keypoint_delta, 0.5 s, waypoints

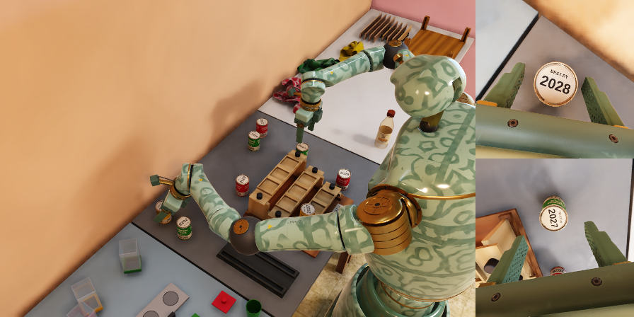R 257 1013 1178, 0 100 -1, 59 0 81, 73. L -222 1093 891, -51 85 12, 22 0 98, 73. Base. Camera 1142, 1 70 72, 100 -2 0

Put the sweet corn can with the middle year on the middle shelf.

R500500500 L501503500491500465507499534 B500500500
